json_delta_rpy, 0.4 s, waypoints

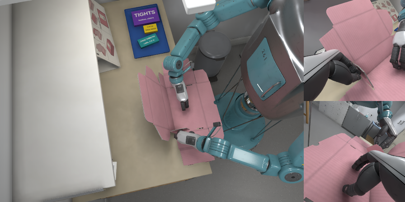R 421 -35 18, -17 4 -99, 7 100 3, 56, tips 16 11 124, 21 80 125, 5 84 124. L 480 137 70, 0 -39 -92, -96 27 -12, 0, tips 15 -41 124, 21 -50 126, 4 -49 125. Base. Camera 641 353 1135, -5 -35 -94, -98 21 -2

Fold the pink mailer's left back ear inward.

{"right": {"position": {"x": -2.6, "y": -1.9, "z": -10.6}, "rotation": {"roll": 0.3, "pitch": 0.3, "yaw": 0.0}, "grip": 0.59, "thumb": {"thumb_x": -1.1, "thumb_y": -0.2, "thumb_z": 0.5}, "index": {"index_x": 0.0, "index_y": 2.7, "index_z": 0.0}, "middle": {"middle_x": -0.9, "middle_y": 0.0, "middle_z": 1.1}}, "left": {"position": {"x": 8.7, "y": -37.5, "z": 0.9}, "rotation": {"roll": 4.1, "pitch": -5.0, "yaw": -2.0}, "thumb": {"thumb_x": 4.1, "thumb_y": -28.7, "thumb_z": -14.0}, "index": {"index_x": -2.6, "index_y": 20.0, "index_z": -10.0}, "middle": {"middle_x": 1.0, "middle_y": 8.7, "middle_z": -4.9}}, "base": {"forward": 0.0, "left": -0.1, "turn_left": 0.0}}
